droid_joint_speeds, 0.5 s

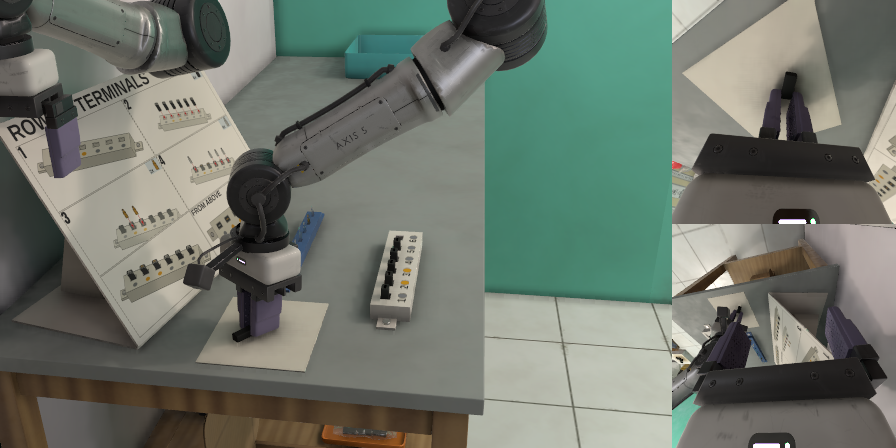R joints 22 -10 12 96 -15 -115 -14, 506 -246 265, 0 0 -100, 0 -100 0, 94. L joints 40 2 -100 61 43 -57 40, 382 -48 17, 7 -5 -100, -60 -80 0, 11. Torso joints 581. Camera 1155 193 519, -89 -16 -42, -17 99 -2

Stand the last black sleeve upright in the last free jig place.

[-0.01, 0.00, 0.00, 0.00, 0.00, 0.00, 0.00, 0.00, -0.04, 0.45, 0.23, 0.71, 0.24, -0.01, 0.33, 0.99, 0.000]
